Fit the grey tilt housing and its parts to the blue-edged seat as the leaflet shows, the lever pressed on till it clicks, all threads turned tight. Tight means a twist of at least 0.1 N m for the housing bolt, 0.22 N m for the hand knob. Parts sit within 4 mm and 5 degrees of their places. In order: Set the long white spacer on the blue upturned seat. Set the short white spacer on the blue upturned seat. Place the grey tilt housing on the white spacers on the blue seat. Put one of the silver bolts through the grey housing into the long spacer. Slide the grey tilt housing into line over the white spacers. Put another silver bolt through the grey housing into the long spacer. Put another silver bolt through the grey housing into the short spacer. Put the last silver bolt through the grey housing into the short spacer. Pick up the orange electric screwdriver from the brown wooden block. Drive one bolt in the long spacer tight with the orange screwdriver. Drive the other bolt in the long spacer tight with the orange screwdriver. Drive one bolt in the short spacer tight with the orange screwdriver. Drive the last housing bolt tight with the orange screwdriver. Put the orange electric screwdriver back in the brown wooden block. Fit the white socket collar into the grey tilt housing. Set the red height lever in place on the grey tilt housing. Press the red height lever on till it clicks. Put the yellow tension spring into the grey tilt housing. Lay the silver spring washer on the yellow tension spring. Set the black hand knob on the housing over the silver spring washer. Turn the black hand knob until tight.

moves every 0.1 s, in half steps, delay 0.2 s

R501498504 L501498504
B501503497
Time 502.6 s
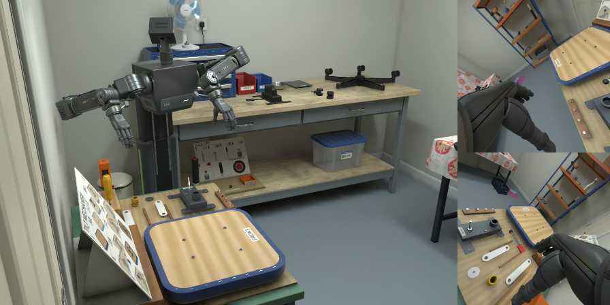C522 R389651661500600500565500424081t513490603i518589604m503590605r489590602l476588586e315630718 L487642682500600500435500576081t513510603i518411604m503410605r489410602l476412586e506585767

B504512490
B509525480
B514537471
L510500508 B519547463
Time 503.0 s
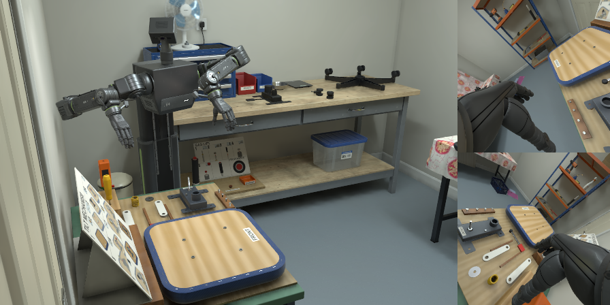C522 R389652663500600501563500422081t513490603i518589604m503590605r489590602l476588586e317630722 L487642681501600501437500578081t513510603i518411604m503410605r489410602l476412586e510585767

R507496504 B522554456
B524559452
B525561450
B525561450
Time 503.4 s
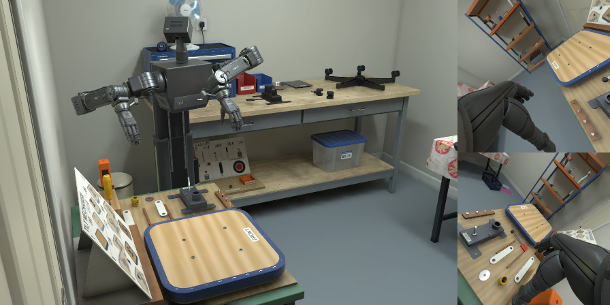C522 R396651673500600500553500415081t513490603i518589604m503590605r489590602l476588586e331630740 L496642680500600500447500585081t513510603i518411604m503410605r489410602l476412586e527585762

B523558452
B520552458
B517544465
B513533473
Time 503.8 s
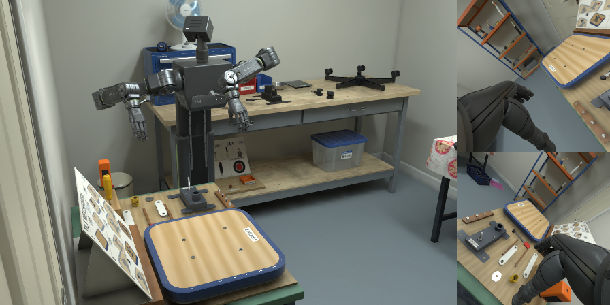C522 R404651684500600500541500409081t513490603i518589604m503590605r489590602l476588586e348630760 L503643677500600500459500591081t513510603i518411604m503410605r489410602l476412586e545585753

B508522482
B504509492
B502504497
B504504495
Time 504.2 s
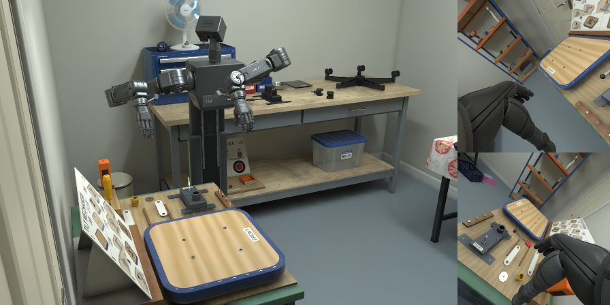C522 R408651688500600500536500407081t513490603i518589604m503590605r489590602l476588586e356631767 L506643676500600500465500594081t513510603i518411604m503410605r489410602l476412586e552585749

B508509490
B513514485
B517518481
B520522476
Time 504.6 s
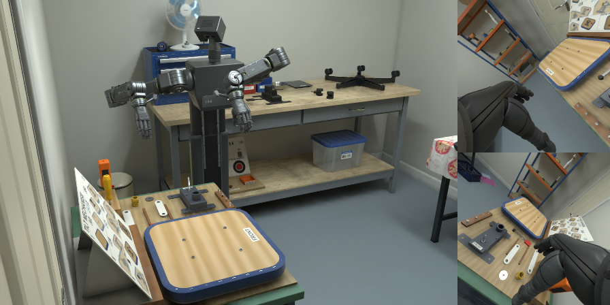C522 R407651688500600500533500406081t513490603i518589604m503590605r489590602l476588586e359630768 L505642673500600500467500594081t513510603i518411604m503410605r489410602l476412586e555585746

B523525472
B526529468
B530532465
B533535461
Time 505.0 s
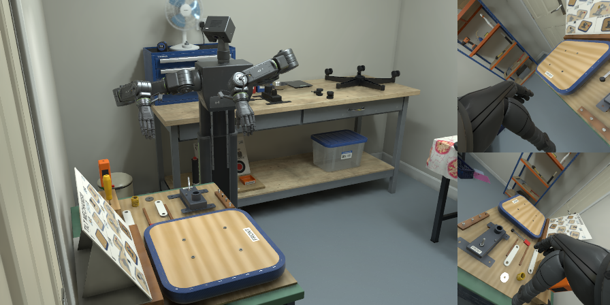C522 R411651688500600500526500403081t513490603i518589604m503590605r489590602l476588586e368630772 L508642666500600500474500597081t513510603i518411604m503410605r489410602l476412586e562585734

B536538458
B539541455
B542544452
B544546448
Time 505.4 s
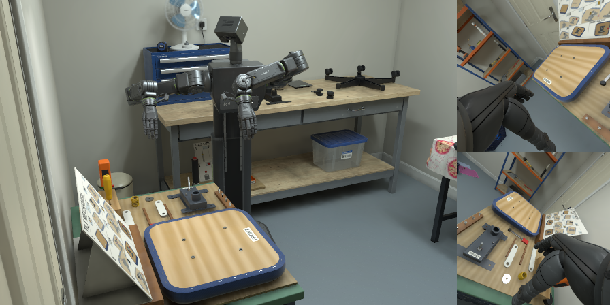C522 R416651688500600500514500401081t513490603i518589604m503590605r489590602l476588586e384630776 L510642654500600500486500599081t513510603i518411604m503410605r489410602l476412586e572585715

B546548446
B548549444
B550551442
B551553440
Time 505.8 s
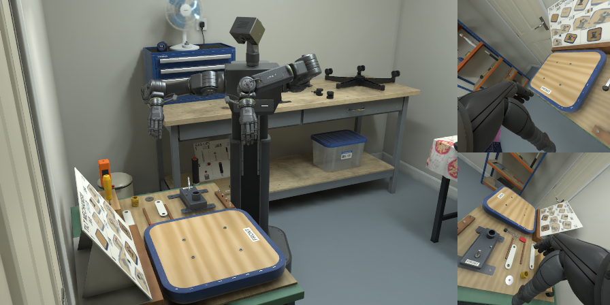C522 R422651687500600500499500400081t513490603i518589604m503590605r489590602l476588586e404630779 L509642639500600500501500600081t513510603i518411604m503410605r489410602l476412586e580585690

B553554439
B554555438
B555555438
B554556437
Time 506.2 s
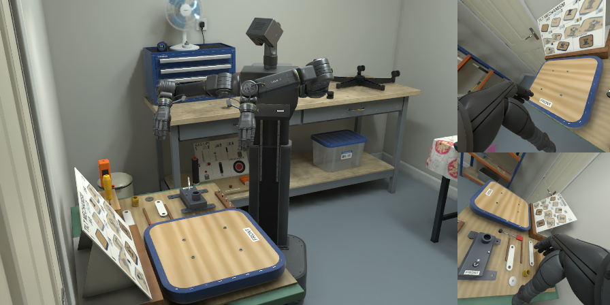C522 R429651685500600500481500402081t513490603i518589604m503590605r489590602l476588586e427630778 L506642622500600500519500598081t513510603i518411604m503410605r489410602l476412586e585585660

B555556437
B555556437
B554555437
B553554438
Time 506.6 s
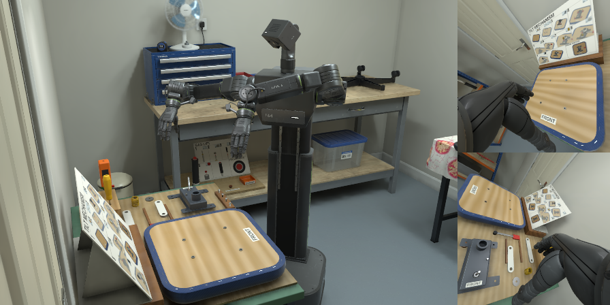C522 R435651681500600500464500407081t513490603i518589604m503590605r489590602l476588586e451630773 L500642605500600500537500593081t513510603i518411604m503410605r489410602l476412586e584585628

B552553440
B551552441
B549551443
B548549445
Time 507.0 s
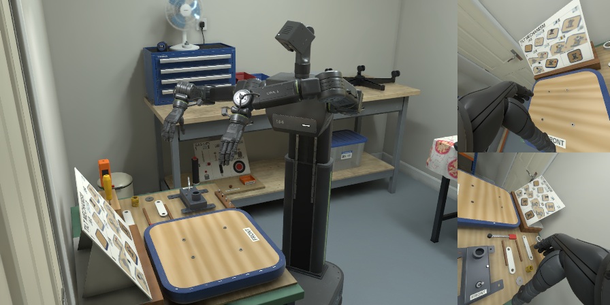C522 R441651676500600500448500415081t513490603i518589604m503590605r489590602l476588586e472630765 L491642590500600500552500585081t513510603i518411604m503410605r489410602l476412586e578585598

B546547447
B543545449
B540543452
B538540456
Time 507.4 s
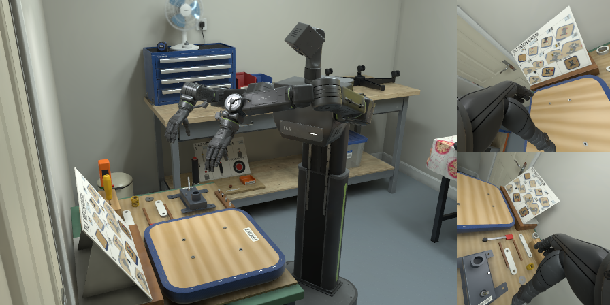C522 R445651671500600500435500424081t513490603i518589604m503590605r489590602l476588586e489630754 L481643578500600500565500576081t513510603i518411604m503410605r489410602l476412586e568585573

B535537459
B532534463
B528530466
B525527470
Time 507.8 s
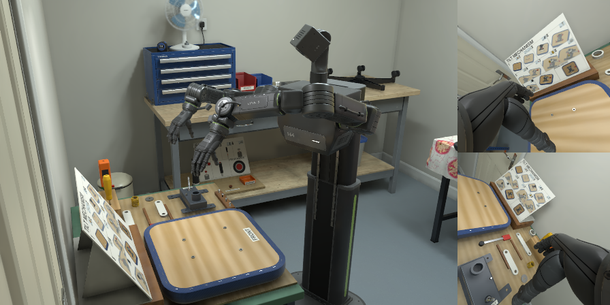C522 R447651667500600500427500432081t513490603i518589604m503590605r489590602l476588586e502630744 L473642570500600500574500568081t513510603i518411604m503410605r489410602l476412586e558585555

B522524474
B518520478
B514516482
B511512487
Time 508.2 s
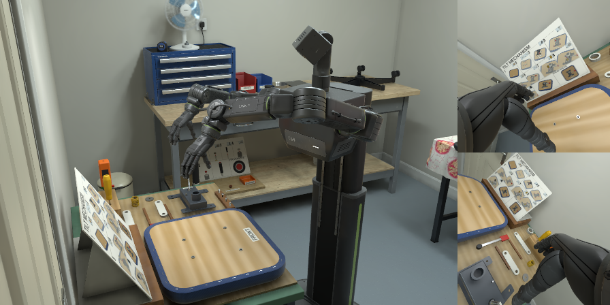C522 R449651664500600500422500438081t513490603i518589604m503590605r489590602l476588586e509631736 L466642566500600500579500562081t513510603i518411604m503410605r489410602l476412586e551585543

B508508492
B504504496
hold
hold
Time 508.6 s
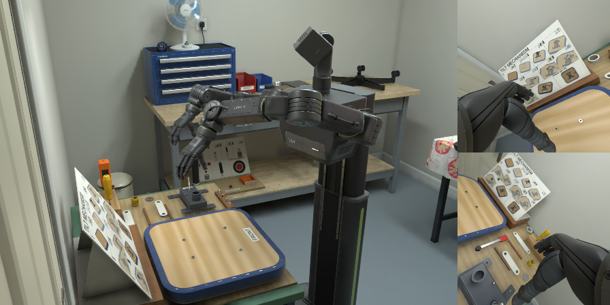C522 R449651663500600500420500440081t513490603i518589604m503590605r489590602l476588586e512631733 L464643564500600500580500560081t513510603i518411604m503410605r489410602l476412586e548585539

hold
hold
hold
hold
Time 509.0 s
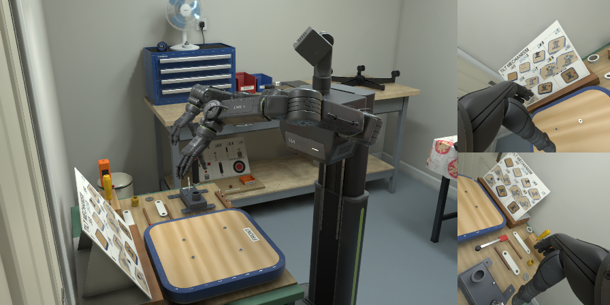C522 R449651663500600500420500440081t513490603i518589604m503590605r489590602l476588586e511630733 L464642565500600500580500559081t513510603i518411604m503410605r489410602l476412586e548585539

Rr500497501
Ri501500500m501500500r500480500l501490505
Ri502500500r501451484l504464503
Rm502500500r502448462l506447484
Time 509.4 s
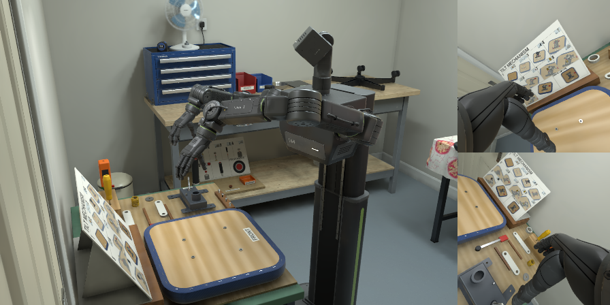C522 R449651663500600500420500440081t513490603i518589604m503590605r489585603l476586587e511630733 L464642564500600500580500560081t513510603i518411604m503410605r489410602l476412586e548585539

Rr502465456l505456462
Rr501489470l502480462
Rl501497479
Rl500501493
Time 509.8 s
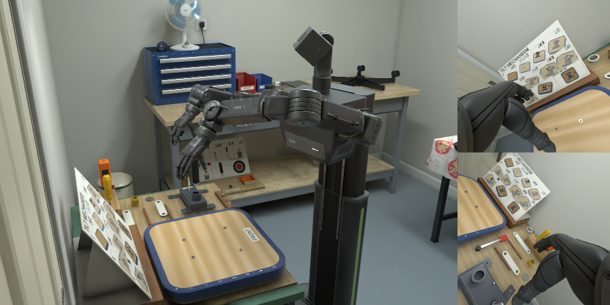C522 R449651663500600500420500440081t513490603i520589604m505590605r491533561l482532558e511630733 L464642564500600500580500560081t513510603i518411604m503410605r489410602l476412586e548585539

Rr500500498l500500497 B500500502
Rl500500498 B499500513
B497500531
Rr500500498 B496500549
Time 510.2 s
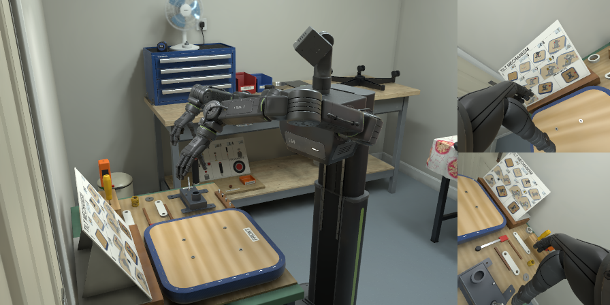C522 R449651662500600500421500439081t513489603i520589604m505590605r491533558l482533551e510630733 L465642563500600500580500560081t513510603i518411604m503410605r489410602l476412586e549585539

B495500560
B495500562
Rr500501499 B495500556
B496500543
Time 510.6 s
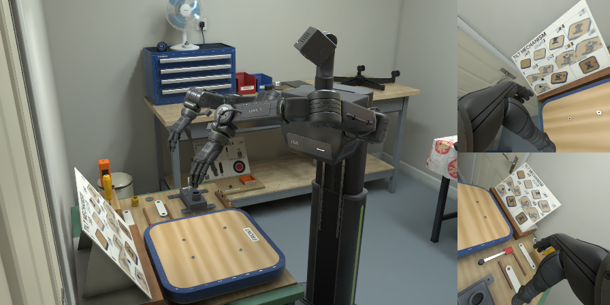C522 R448651640500600500431500428081t513489603i520589604m505590605r491533556l482533550e497630720 L479642545500600500569500572081t513510603i518411604m503410605r489410602l476412586e566585535

B498500524
hold
hold
hold
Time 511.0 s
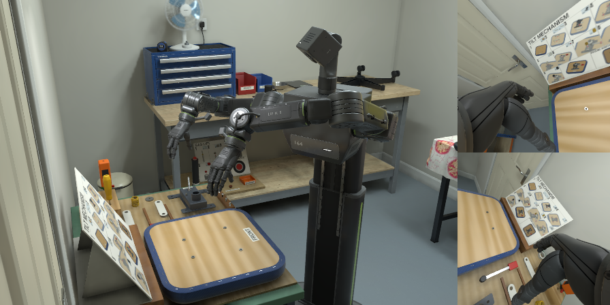C522 R449651629500600500437500422081t513489603i520589604m505590605r491534555l482533550e491630713 L488642538500600500563500578081t513510603i518411604m503410605r489410602l476412586e575585534

hold
hold
B500500502
B500500512
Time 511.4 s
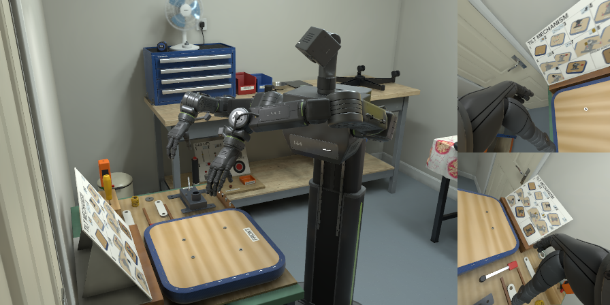C522 R448651629500600500437500422081t513489603i520589604m505590605r491534555l482533550e491630713 L487642538500600500563500578081t513510603i518411604m503410605r489410602l476412586e575585534

B500500529
B500500547
B499500558
B499500562
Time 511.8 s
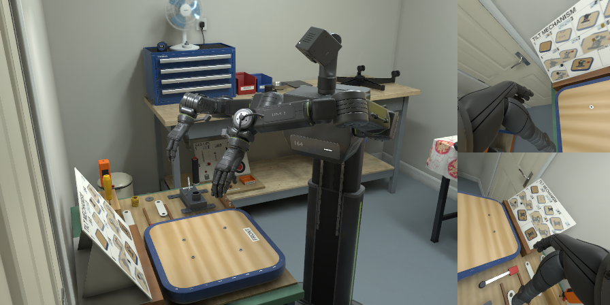C522 R449651619501600500443500418081t513489603i520589604m505590605r491534555l482533550e486630706 L494642531501600500557500582081t513510603i518411604m503410605r489410602l476412586e582585533

B500500558
B500500547
B500500530
hold
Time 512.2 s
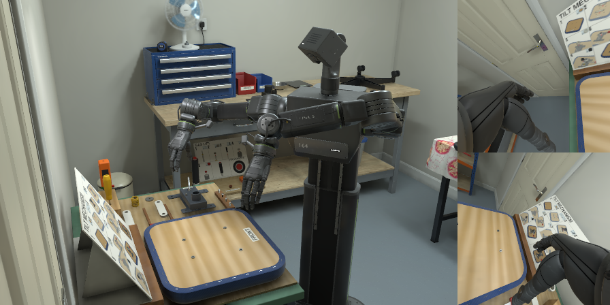C522 R454651596500600500457500410081t513489603i520589604m505590605r491534555l482533550e476630688 L513642516500600500543500590081t513510603i518411604m503410605r489410602l476412586e599585533

hold
hold
hold
hold
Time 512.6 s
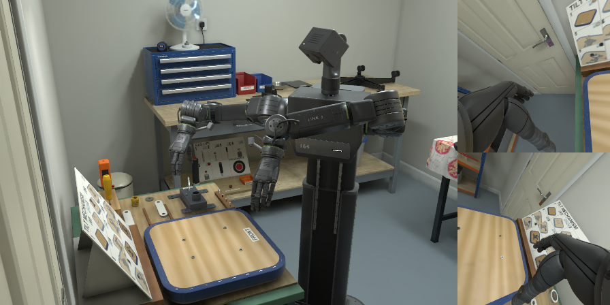C522 R455651594500600500459500409081t513489603i520589604m505590605r491534555l482533550e475630685 L515642515500600500541500591081t513510603i518411604m503410605r489410602l476412586e601585534

R491506504500506500500t500502501i500496501m500498500 L518498500500504500500
R475518508500512500500t500507501i500490501m500493500 L533496500500508500500
R448538517500522500500t500511501i500486501m500488500 L562492501500516500500
R425554522500530502500t500512501i500488500m500488500 L589488501500522500500
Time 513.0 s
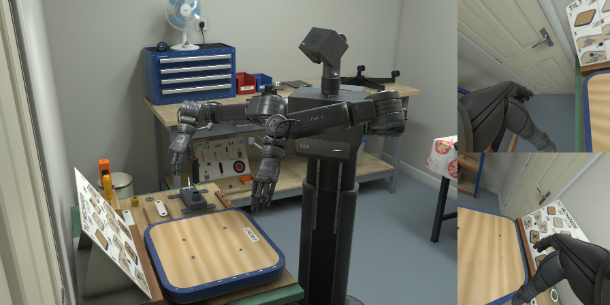C522 R453652594501600500457500410081t513492604i520585605m505587605r491534555l482533550e475631686 L517642515501600500543500590081t513510603i518411604m503410605r489410602l476412586e603584533

R408570528500538502500t500512500i500489500m500488500e509522504 L611488500500528500500e621486475
R398580531500542502500t500511500i500496500m500489500 L625488497500530500500e637490481
R394586532500544502500t500505500i500495500m500495500e504528493 L629488498502532500500e644496490
R396592531500544502500t500505500m500495500e499526486 L631486499502532500500
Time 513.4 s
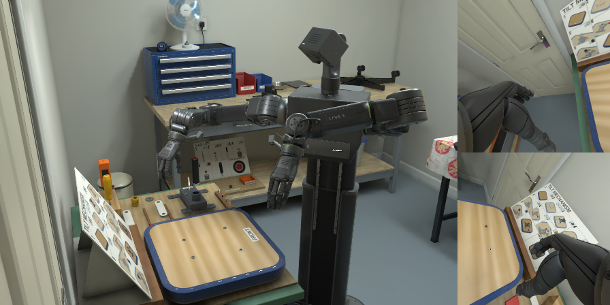C522 R439663598501600500441501419053t513506605i520570606m505572605r491534555l482533550e476633687 L533641514500600499555501584081t513510603i518411604m503410605r489410602l476412586e621582529

R400598528500542502500t500513499i500493500m500495499r500500499l500500499 L631486499502532500500
R406602527500540502500t500501500i500499500m500498500r501500500 L631486499502532500500
R410606526501538504500t500508499i500495499m500495499 L631488499501534498500
R412608526499536504500t500495500i500502500m500501500r500500501l501500500 L631486499500534498500
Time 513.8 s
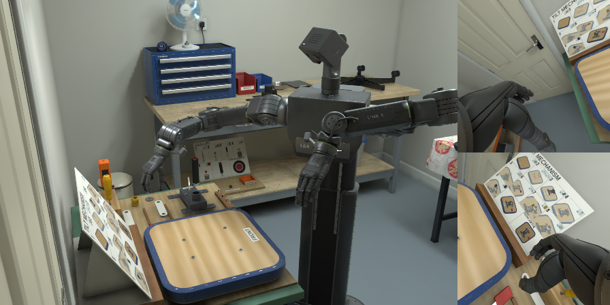C522 R423679602501600500423501436038t513516604i520566606m505567605r492534555l482533550e476637684 L553639513500600500569500573081t513510603i518411604m503410605r489410602l476412586e646584529

R413612525499536504500t500497500 L631488499500534498500
R415612525499534502500 L631488497502534500500e631546555
R424606525500532502500 L631488497502532500500e620550562
R434596524501526504500 L631488497502532500500e611552568
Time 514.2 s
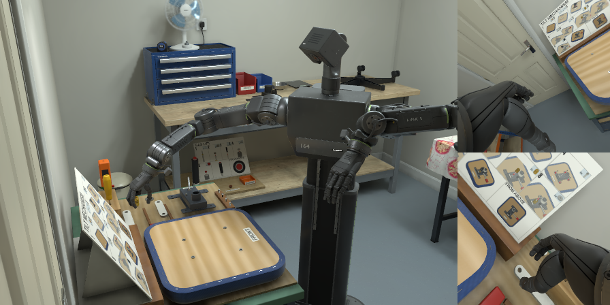C522 R409697606501600500412501452043t513512604i520567606m505567605r492534556l482533550e471636678 L574637513500600499581500558081t513510603i518411604m503410605r489410602l476412586e669591535

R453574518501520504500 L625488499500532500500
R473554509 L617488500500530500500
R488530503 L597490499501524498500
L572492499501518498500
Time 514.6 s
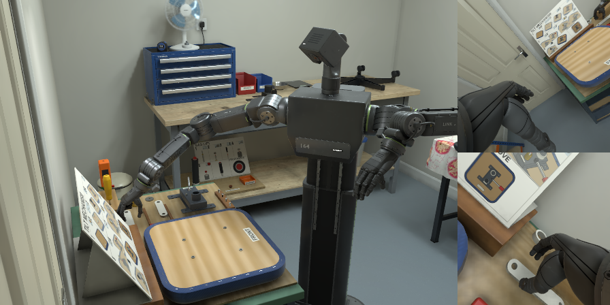C522 R399711609500600500407500463044t513511604i520567606m505567605r492534556l482533550e469641670 L594635512499600499590501543081t513510603i518411604m503410605r489410602l476412586e686600546

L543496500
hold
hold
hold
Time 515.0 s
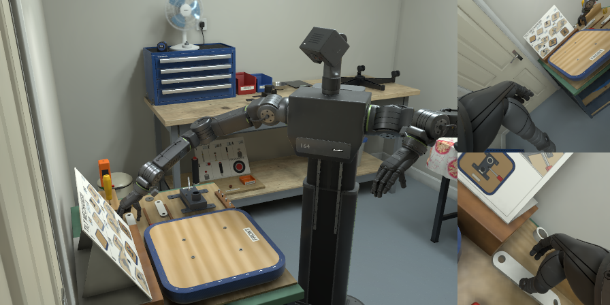C522 R399713609500600500407500464044t513511604i520567606m505567605r492534556l482533550e470643669 L603634511500600500593500536081t513510603i518411604m503410605r489410602l476412586e691604550

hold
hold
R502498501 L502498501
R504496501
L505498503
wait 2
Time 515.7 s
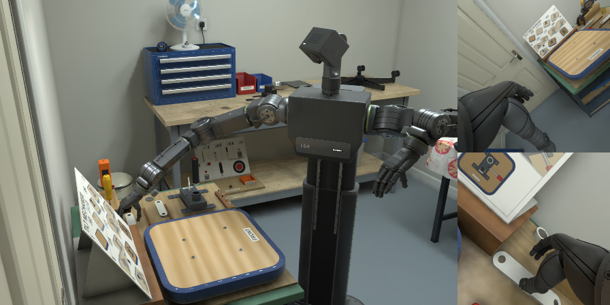C522 R399713609500600500407500464044t513511604i520567606m505567605r492534556l482533550e470643669 L603634512500600500593499536081t513510603i518411604m503410605r489410602l476412586e691604550

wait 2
R507498494
R513498487
R519498477
R522498472
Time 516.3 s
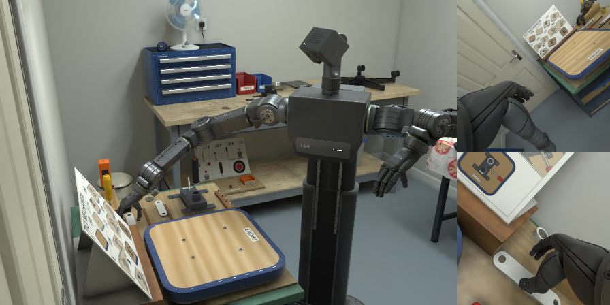C522 R399713609500600500407500464044t513511604i520567606m505567605r492534556l482533550e470643669 L604634512500600500593500536081t513510603i518411604m503410605r489410602l476412586e691604551

R522498472
R521498474
R515496484
R508496492
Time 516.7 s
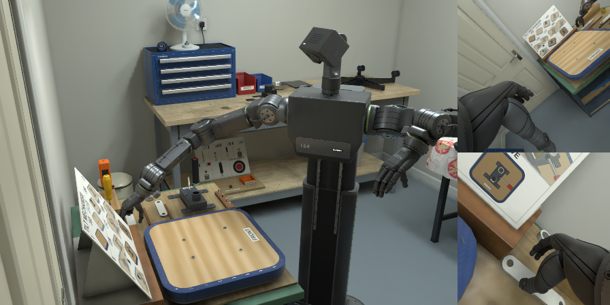C522 R402713604500600500407500464044t513511604i520567606m505567605r492534556l482533550e470645668 L604634512500600500593500536081t513510603i518411604m503410605r489410602l476412586e691604551

hold
hold
hold
R499502506
